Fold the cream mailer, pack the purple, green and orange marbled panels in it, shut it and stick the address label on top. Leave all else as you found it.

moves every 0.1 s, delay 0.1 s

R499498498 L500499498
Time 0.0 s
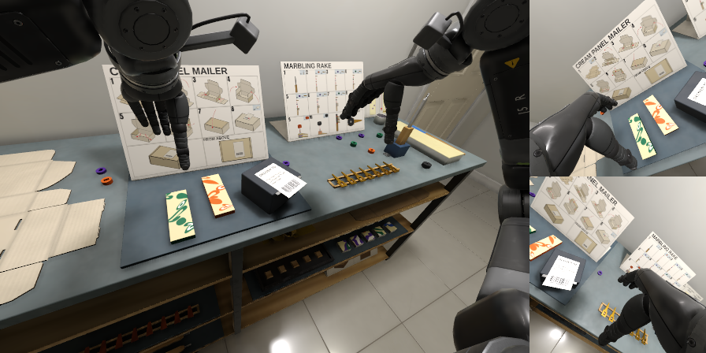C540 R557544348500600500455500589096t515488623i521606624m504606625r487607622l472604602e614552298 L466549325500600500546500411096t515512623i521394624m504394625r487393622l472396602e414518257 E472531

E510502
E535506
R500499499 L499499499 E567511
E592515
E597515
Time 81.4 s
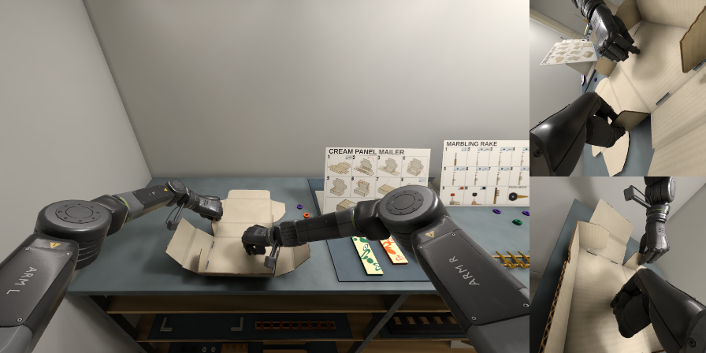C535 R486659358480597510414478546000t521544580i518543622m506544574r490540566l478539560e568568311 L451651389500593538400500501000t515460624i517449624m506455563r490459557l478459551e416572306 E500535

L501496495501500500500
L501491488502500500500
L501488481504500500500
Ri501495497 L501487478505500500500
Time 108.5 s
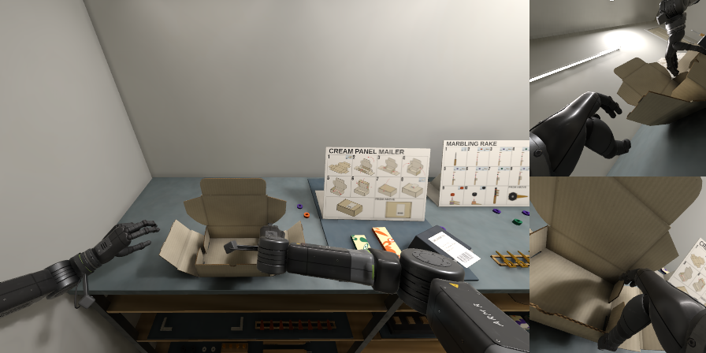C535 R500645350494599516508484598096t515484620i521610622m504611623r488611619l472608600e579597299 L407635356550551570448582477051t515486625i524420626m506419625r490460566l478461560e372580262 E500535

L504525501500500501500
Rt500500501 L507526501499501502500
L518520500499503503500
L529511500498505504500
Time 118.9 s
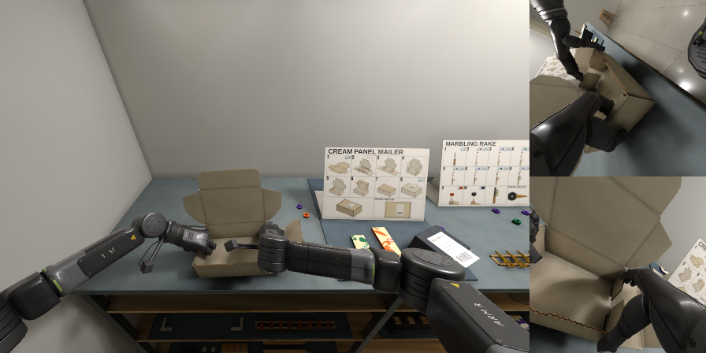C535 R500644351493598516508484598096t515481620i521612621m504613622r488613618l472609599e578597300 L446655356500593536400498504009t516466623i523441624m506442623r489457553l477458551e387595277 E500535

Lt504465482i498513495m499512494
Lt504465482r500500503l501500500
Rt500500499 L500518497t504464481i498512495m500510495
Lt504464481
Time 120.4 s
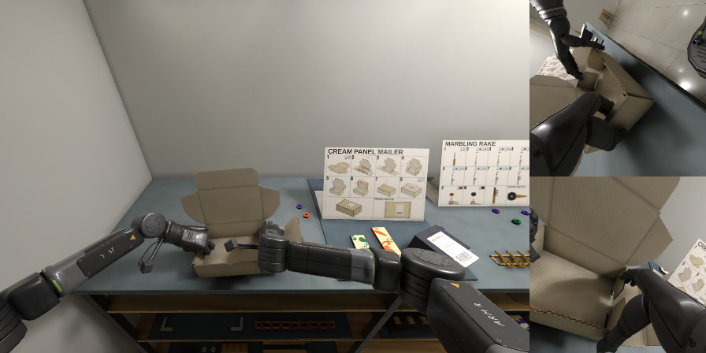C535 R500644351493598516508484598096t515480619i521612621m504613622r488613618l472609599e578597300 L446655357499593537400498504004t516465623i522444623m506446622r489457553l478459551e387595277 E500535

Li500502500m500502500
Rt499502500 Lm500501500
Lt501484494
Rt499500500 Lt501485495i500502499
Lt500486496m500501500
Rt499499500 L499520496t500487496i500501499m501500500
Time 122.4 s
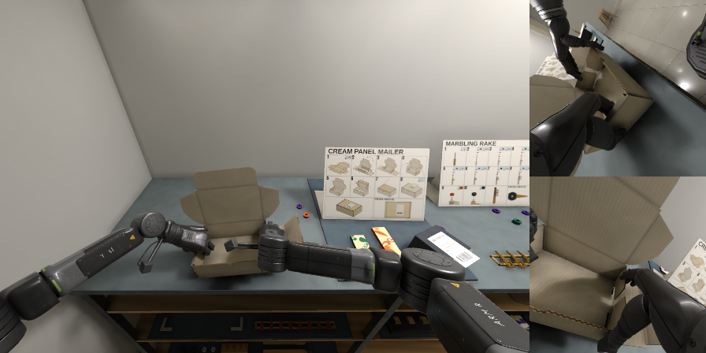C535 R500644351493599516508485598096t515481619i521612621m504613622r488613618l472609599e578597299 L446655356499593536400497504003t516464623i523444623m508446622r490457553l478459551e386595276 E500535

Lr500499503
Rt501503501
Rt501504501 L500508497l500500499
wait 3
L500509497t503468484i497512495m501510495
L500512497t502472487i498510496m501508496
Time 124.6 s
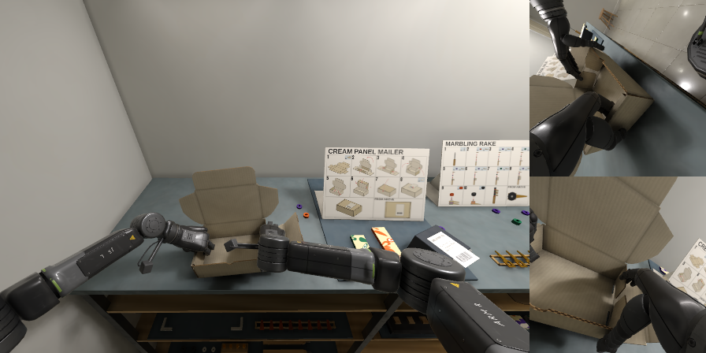C535 R500644351493598516508484598096t516481619i521612621m504613622r488613618l472609599e578597300 L445655356500593536400498504005t516465624i523444624m506446623r490457552l477459550e387596277 E500535

hold
L498521496
Rt499501500 Lt500488496
hold
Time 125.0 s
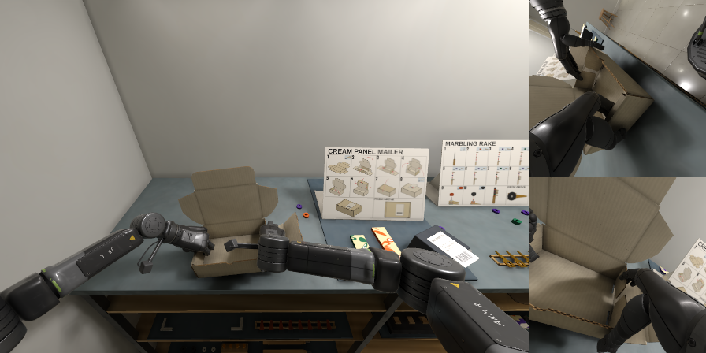C535 R500644351493598516508484598096t515481619i521612621m504613622r488613618l472609599e578597300 L445655356500593536400498504005t516465624i523443624m506445623r490457552l477459550e386596277 E500535

Li500502499m500501500
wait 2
L499520496t502477491i499507498m499506497r500500505l501500501
Lt504465482i497514494m499512493
Rt501500500 L499519496t504462479i497515493m499513492r500500504
Lt504461479i497516493m499514492
hold
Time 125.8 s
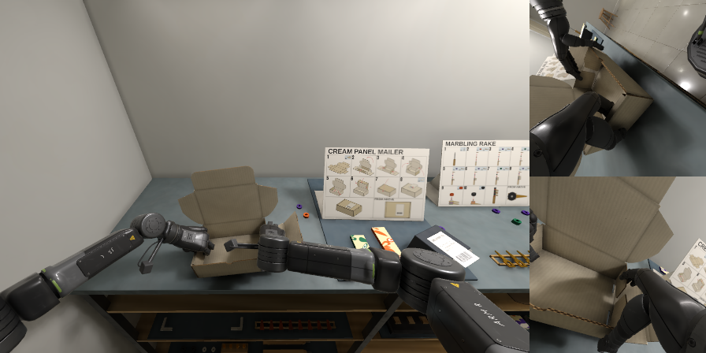C535 R500644351493598516508484598096t515481619i521612621m504613622r488613618l472609599e578597300 L445655356499593537400498504003t516464624i522444624m505446623r489458552l477459551e387596277 E500535

hold
hold
Lm496513493
Lt503468484i499511495m496510495r501499503
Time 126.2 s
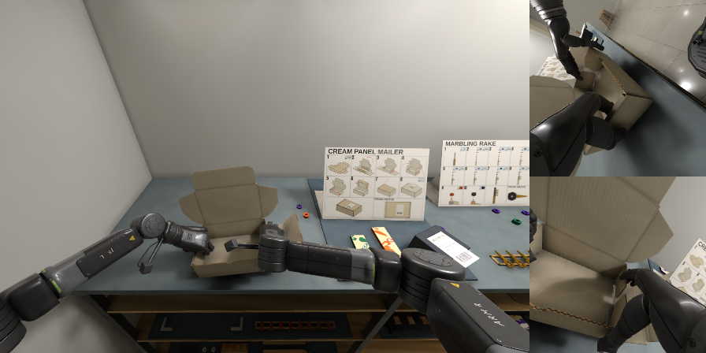C535 R500644351493598516508484598096t515481619i521612621m504613622r488613618l472609599e578597300 L445655356500593537400498504003t516464624i522445624m509446623r489458552l477459551e386596276 E500535

Lt502473488i500509496m497508496
L499520497t502477491i500507497m500506497
Lt501480493i499506498m501505498
Rt500500501i499500500 L498521496t501482493i499505498m500504498
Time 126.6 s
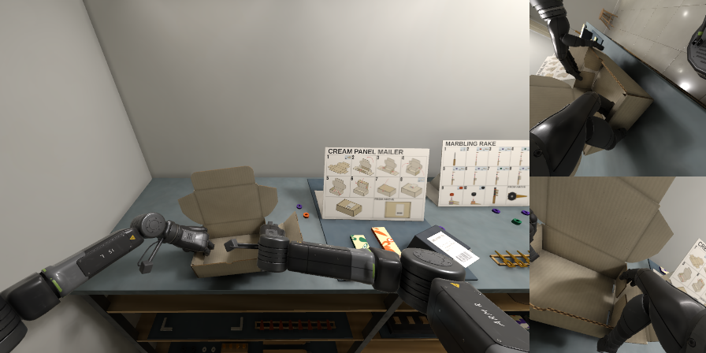C535 R500644351493598516508484598096t515481619i521612621m504613622r488613618l472609599e578597300 L445655356500593536400498504004t516464624i523444624m506446623r490457552l478459551e387596277 E500535

Lt501483494i499504499m500503499
Lt500484495m500502499
Lt500485495i500503499m500502499
Rm500499500 Lt500486495
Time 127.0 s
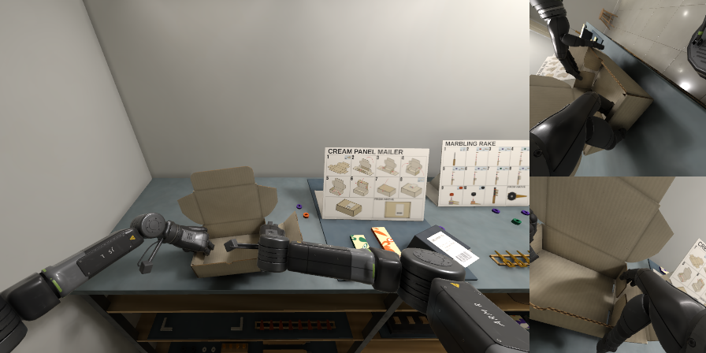C535 R500644351493598516508484598096t515480619i521612621m504613622r488613618l472609599e578597300 L445655356500593536400498504005t516465624i523444624m506446623r490457552l478459551e387596277 E500535

hold
Rt500503500 Lt500486496
Li499503499
hold
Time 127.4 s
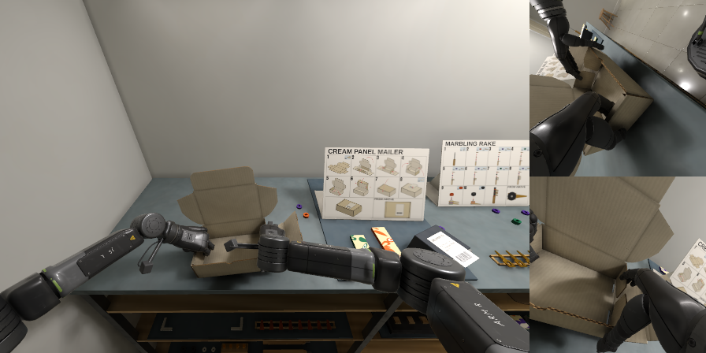C535 R500644351493598516508484598096t515481620i521612621m504613622r488613618l472609599e578597300 L445656356500593536400498504005t516465624i523444624m506446623r490457552l478459551e387596277 E500535

Lt500487495
hold
Rt499500500
Lt500487496m500502500
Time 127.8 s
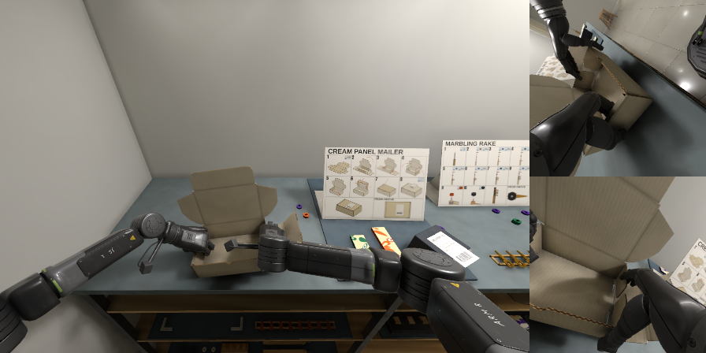C535 R500644351493598516508484598096t515482619i521612621m504613622r488613618l472609599e578597300 L445656356500593536400498504005t516465624i523444624m506446623r490457552l478459551e387596277 E500535

Ri500500499
Rt500499500m501500499
hold
L500501501500500500500t500490497i500502499m500501499r500500502
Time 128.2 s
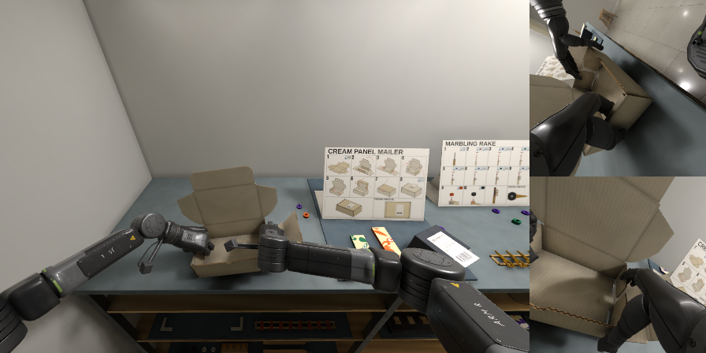C535 R500644351493598516508484598096t515482619i521611620m504613621r488613618l472609599e578597300 L445656356500593536400498504005t516465624i523444624m506446624r490457552l478459551e387596277 E500535

Rt500503501i500502499m500499500r500496502l500497502 L499504499499500500500t500497499i500501500r500500501
Rt500507502i500500501m500498501 L499508497498500499500t500501500i500500499m500500499r500500499l500500499
L499504496t500502500i500499500m500499500l500500499
Ri500499501 L498497496t500502500i500498500m500498501l500500501
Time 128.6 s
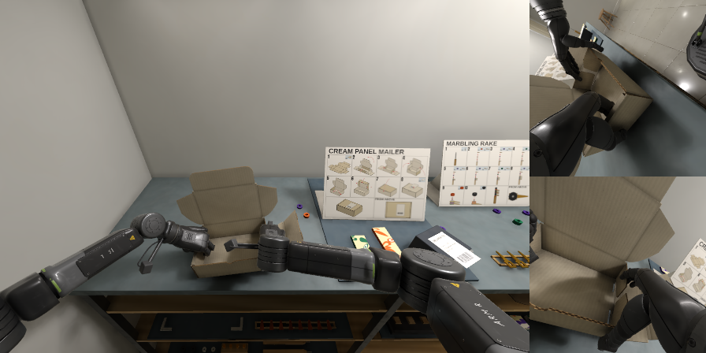C535 R500644351493599516508485598096t515485620i521613620m504612621r488610620l473605602e578597299 L446656355500594535400498504008t516467624i523443624m506445623r490457552l477459551e387595275 E500535

Rt500503501i499498500m500498501r500499501 L499488497t500501500i500497501m500497501r500500501l500500501
Rt500503501i499498500l499501500 L499477498t500505500i500494501m500492501r500501503l501501502
Rt500501500r500504498l499506496 L501466499i500493501m500491501r500502507l502502503
Rt500492498i500502500m500503500l500503498 L503460498t499504500r500502510l502503504
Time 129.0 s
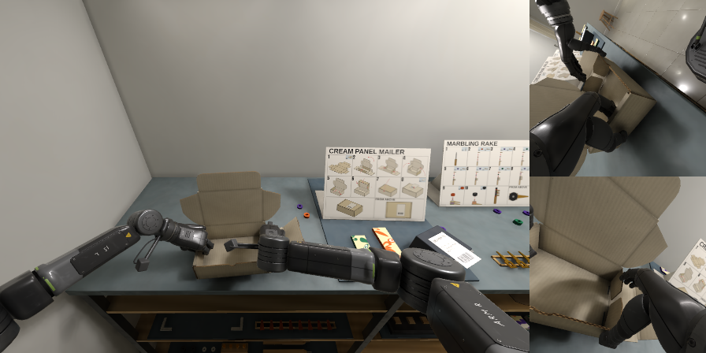C535 R500644350494599516508485599096t515490622i521610621m504610622r488609621l472605602e579597298 L445651354500594534400498504017t516470624i523438625m506439624r490458554l477459552e386594275 E500535

Rl500504497 L510462498500499499500i501497500m500496501r500501506l501501505
Rm500502499 L519469499500497499500
Rt500498499 L532482501500494498500r500499504l500499503
L541493502500492497500l501500502
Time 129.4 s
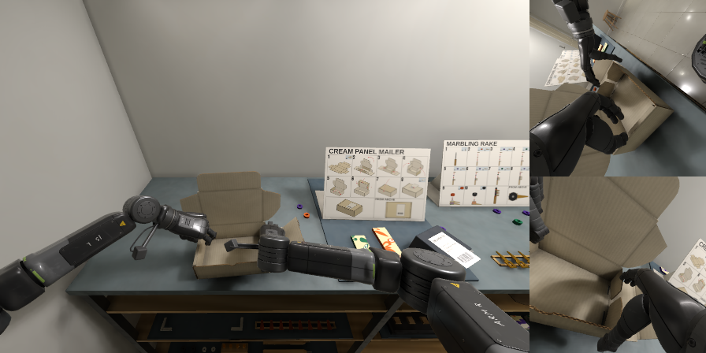C535 R500644351494599516508485598096t515482620i521612621m504613622r488613618l472610598e579597299 L450637354500594534400499501024t515473624i524434625m506434625r490460561l478461557e384589276 E500535

L541505501500493497500
L534514501501494498500r500500502l501500501
L521528499r500501501l500500501
L510537499500498499500r500501501
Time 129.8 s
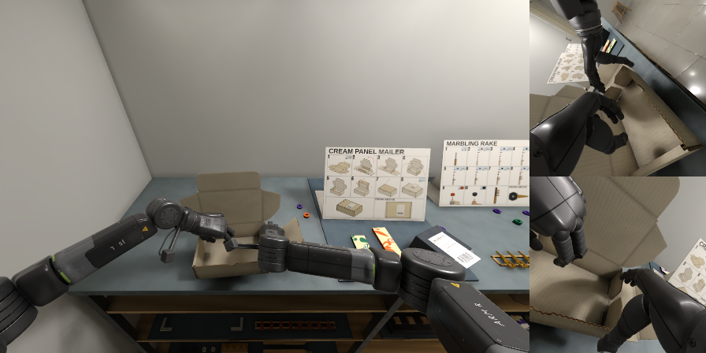C535 R500644350494599516508485598096t515481619i521612621m504613621r488613618l472610598e578597298 L464640355500594534400503492024t515473624i524434625m506434625r490459565l479461559e389592280 E500535

L503542499
L501538499
L501531499
L500522499
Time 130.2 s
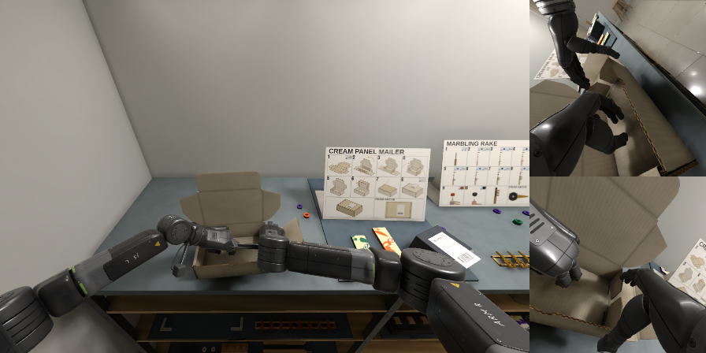C535 R500644350494599516508485598096t515481619i521612621m504613621r488613618l472610598e579597298 L465656355500594534400503491024t515473624i524434625m506434625r490460566l478461560e393599280 E500535

L501512499
Li500497501
hold
L498508499i501496502
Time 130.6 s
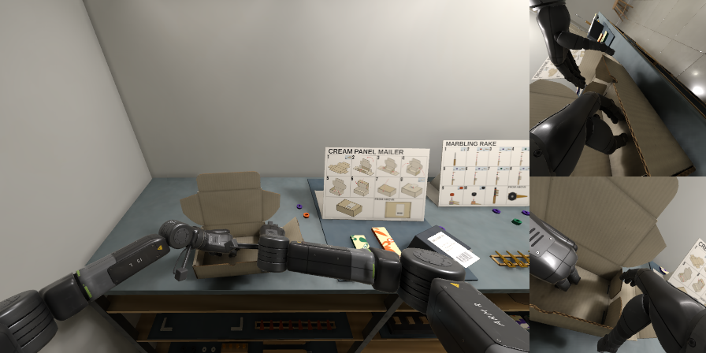C535 R500644351494598516508484598096t515481619i521612621m504613621r488613618l472610598e578597299 L466659356501594535400504491023t514473624i523436624m506434625r490460566l478461560e394601280 E500535

Lt501500500i501495502
Li501494502
L498509499
L498510499t502499500i502493502
Li502492503
hold
L498510499i502491503
Li502490502
R501498500 Li502489502
R502487498 Li502488502
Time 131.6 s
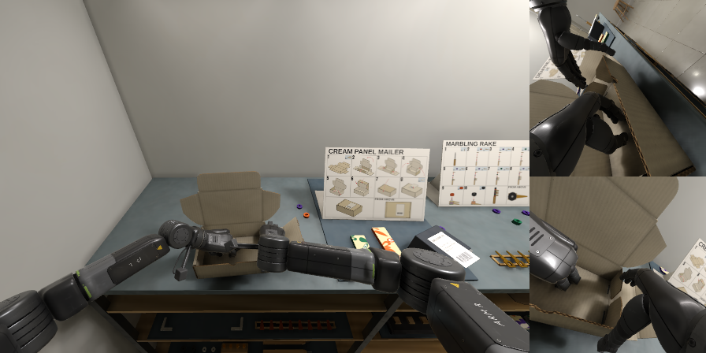C535 R500644351494598516508484598096t515481619i521612621m504613621r488613618l472610598e578597299 L466658356502594535400505491023t516473624i523437625m506434625r490460566l478461560e394601280 E500535

R504474494
R507461491501499500500 Li502488503
R510457490502498500500e514481505 Lt500501501
R514463494505495499500 Li502487503
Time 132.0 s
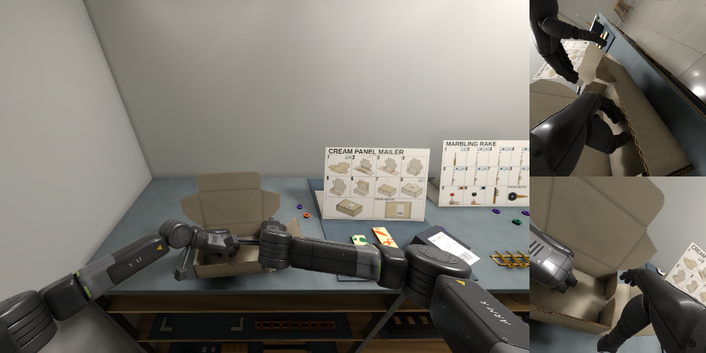C535 R501636349493598517508484598096t515481619i521612621m504613621r488613618l472610598e581594300 L466658356502594535400505491022t516472624i523436625m506434625r490460566l478461560e394601280 E500535

R516474498508492499500 Lt499501500i502487502
R518486501511489499500 Li503486502
R519492503513487499500
R520495504514486499500 Li503486502
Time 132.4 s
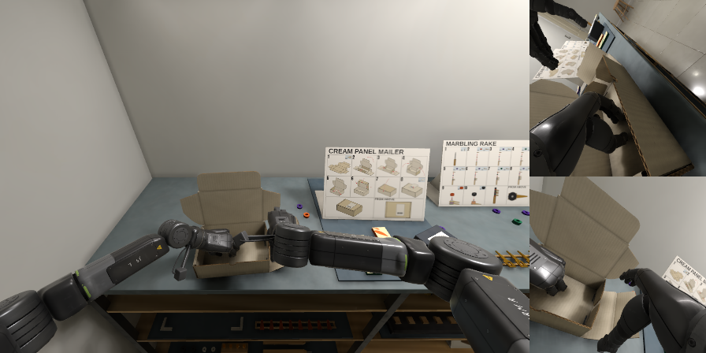C535 R507624347492596526498474597096t515481619i521612621m504613621r488613618l472610598e590589299 L465658356502594535400505491023t515473625i523435625m506434625r490460566l478461560e394601280 E500535

R520495504514486499500
R520496504514486499500 Li503485502
R520495504514486499500
R520495505514487499500e531492476
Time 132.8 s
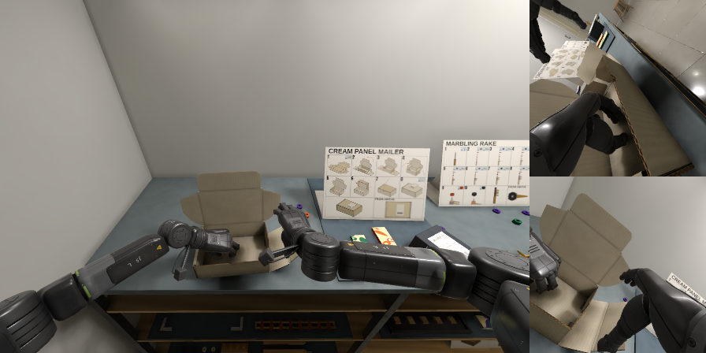C535 R514622349488590542480456588096t515481619i521612621m504613621r488613618l472610598e603587291 L465658356502594535401505491024t515473624i524435625m506434625r490460566l478461560e394601280 E500535

R520495505514487500500e529492475 Li502485503
R519496505514486500500 Li502485503
R520496505514486499500
R520496505514486499500 Li503484503
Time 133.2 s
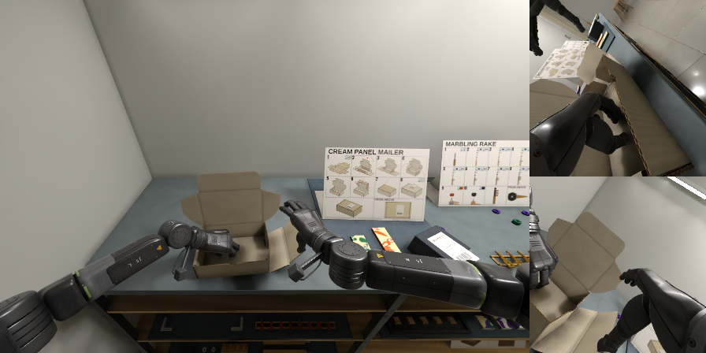C535 R520620351481582554466443575096t515481619i521612621m504613621r488613618l472610598e614585282 L465659356502594535400505491024t515473624i524434625m506434625r490460566l478461560e394601280 E500535

R520496506514486500500
R520499508513485501500 Li503483502
R519502510512485501500
R514503509509487501500
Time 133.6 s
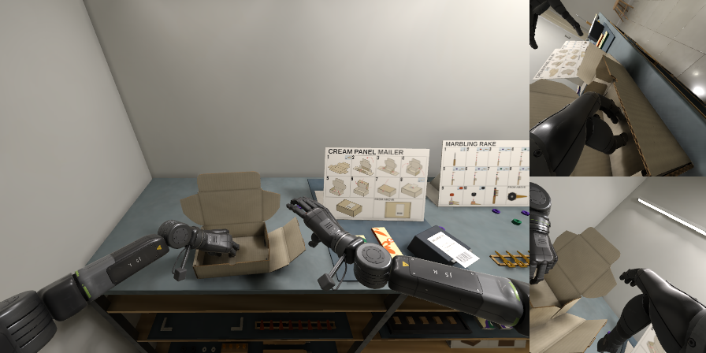C535 R528618353469569565452429552096t515481619i521612621m504613621r488613618l472610598e621586271 L465658356502594535400505491024t515473624i523435625m506434625r490460566l478461560e394601280 E500535

R509504508505491501500 Li503483502
R505503507503493500500
R498500507504492500500 Li503482502
R502501507504493500500e470557477
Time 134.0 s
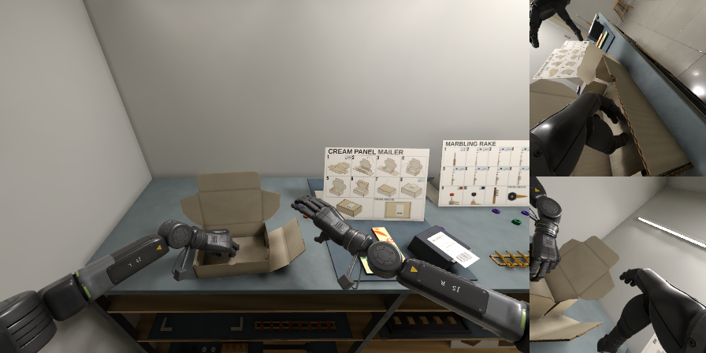C535 R532619356459563566446425538096t515481619i521612621m504613621r488613618l472610598e621595263 L465659356502594535400505491024t515473624i523434625m506434625r490460566l478461560e394601280 E500535

R515509509503494500500e460563472
R527515514504491500500e456554481
R524513514505488501500e462535496
R513505509504491502500e479515504 Li504482503
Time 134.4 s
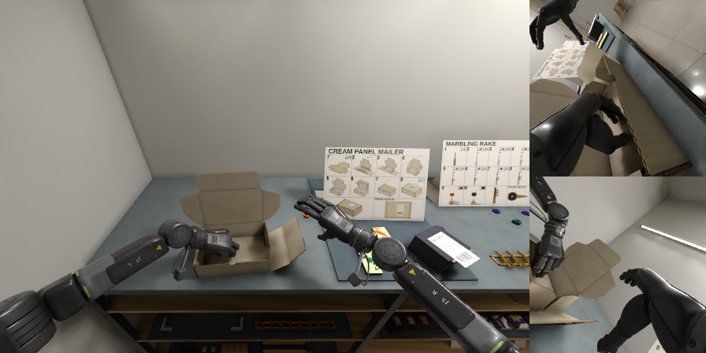C535 R536622359452561564442424529096t515481619i521612621m504613621r488613618l472610598e607617255 L465658356502594535400505491025t515473624i523433625m506434625r490460566l478461560e394601280 E500535

hold
R500499502
hold
hold
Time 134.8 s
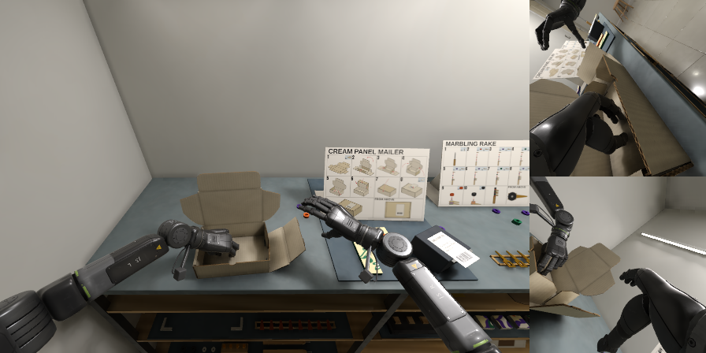C535 R539623361446557562441422521096t515481619i521612621m504613621r488613618l472610598e602621255 L465658356502594535400505491024t515473624i524434626m506434625r490460566l478461560e394601280 E500535

Ri501499500
Rt500502501i501497501m501498501r500484503l500495503
Rt500505503i502496503m502496503r500452495l502471509 Li503481502
Rt500507504i502494504m502495504r502432467l506438495
Rt500505502i502493503m501495502r502447451l506437466
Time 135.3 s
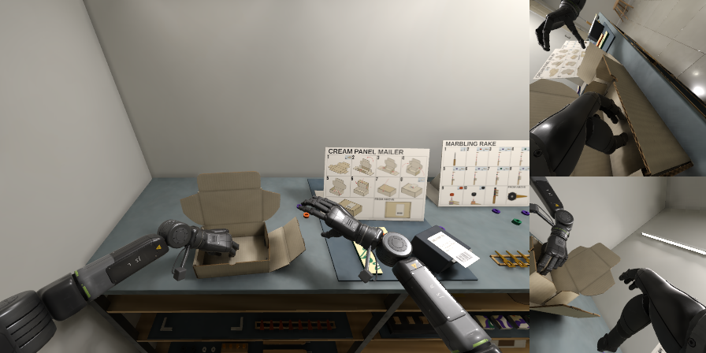C535 R539623361446557562441422521096t515483621i522610622m505611623r488592621l472601603e602621256 L465658356502594535401505491024t515473624i524434626m506434625r490460566l478461560e394601280 E500535

Ri501497501m501497501r502477460l504462456 Li503481501
Rl501491471
Rr501500495l500501489
Rr500500495l501500495
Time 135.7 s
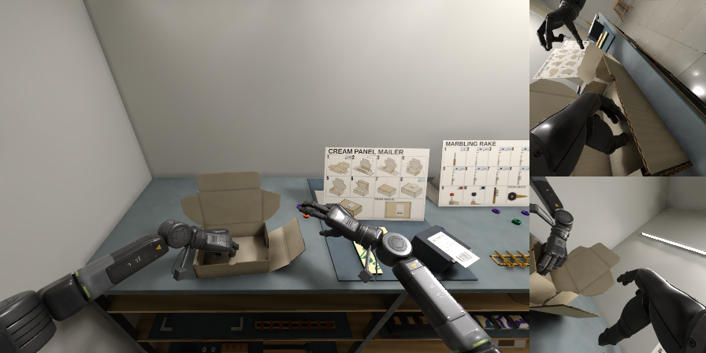C535 R539623361446557562441422521096t515488623i524605624m506607625r490539572l478538565e602621256 L465658356502594535400505491025t515473624i524433625m506434625r490460566l478461560e394601280 E500535

Rr500501495l501500496
hold
R501502501t500511502i500492501m500495500
R501506502501500501500t500517502i500486501m500490500 Li503482503
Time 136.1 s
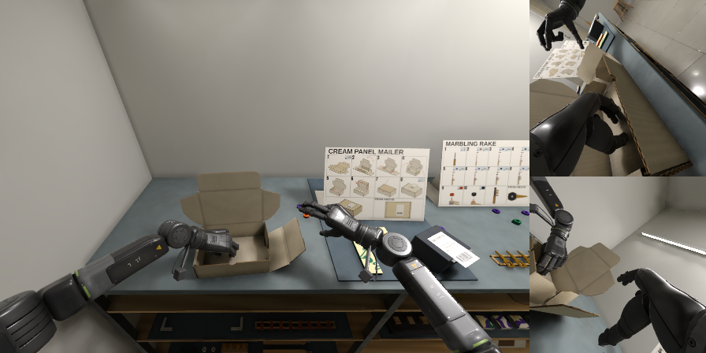C535 R539623361446557562441422521096t515488623i524605624m507607625r490540566l479539560e602621256 L465658356501594535400505491025t515473624i524433625m506434625r490460566l478461560e394601280 E500535

R502510503t500517501i500486501m500488500
R502512503501500502500t500513500i500488500m500488500
R502512504501501502500t500505500i500489500m500488500
R502512503501500502500t500506500i500496500m500488500
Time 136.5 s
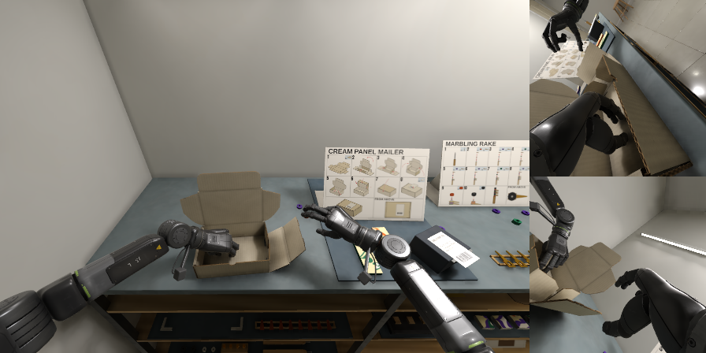C535 R540625362446556563442421520070t515507624i524589626m506594625r490540566l479539559e600623255 L465658356502594535400505491025t515473624i524433625m506434625r490460566l478461560e394601280 E500535

R502511504501500502500i500496500m500495500
R502511504501500502500m500495500 Li503481502
R502512504501500502500t500507500i500495500r500500499
R502512503501500502500t499500500i500499500m500499500r500499500
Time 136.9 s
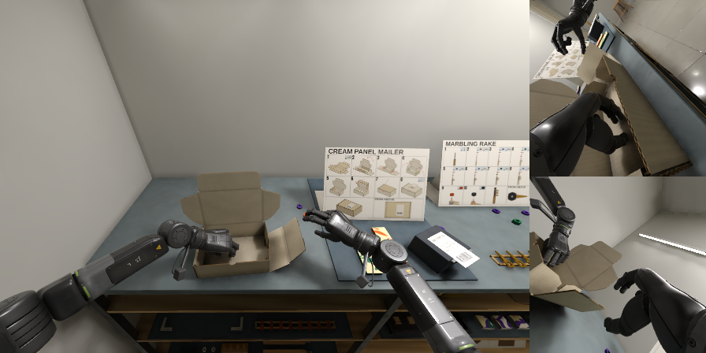C535 R540630362444553564444419519056t515512624i524582625m506583625r490540566l479539559e596625255 L465658356502594535400505491025t515473624i524433625m506434625r490460566l478461560e394601280 E500535

R503512503501500502500t500499500m500499500r500499500
R502513504r500500501
R502516504501500501500r500501500
R500520503
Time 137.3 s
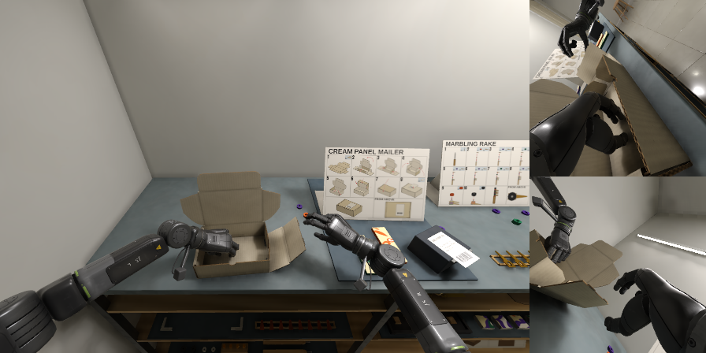C535 R541634363443551564446417518053t515513624i524581625m506581625r490540566l479539559e592627255 L465658356502594535400505491025t515473624i524433625m506434625r490460566l478461560e394601280 E500535

R499525502500500500500 Li504481502
R496527501499499499500
R491525501499498497500
R479518500499496496500
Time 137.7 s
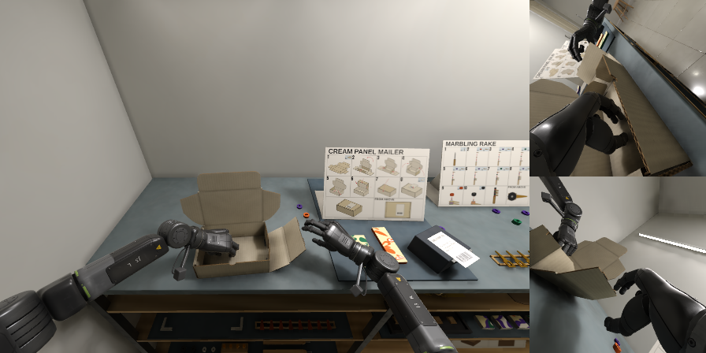C535 R540643364443550564447417517053t515513624i524581625m506581625r490540566l479539559e588629256 L465658356502594535400505491025t515473624i524433626m506434625r490460566l478461560e394601280 E500535

R469509499499494496500
R464502497499494497500
R465498497500494498500e489502505
R467495497501495500500
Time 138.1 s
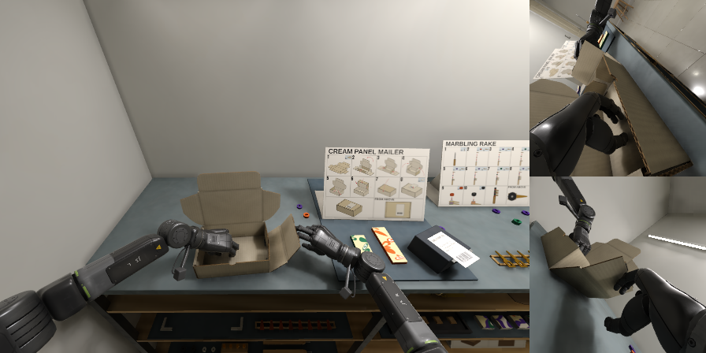C535 R530648363441554560441420514053t515513624i524581625m506581625r490540566l479539559e585629259 L465658356502594535401505491025t515473624i524433626m506434625r490460566l478461560e394601280 E500535

R471493497502496502500 L501510499i503481502
R473492497502497502500
R474491497501497502500
R474489498501498502500
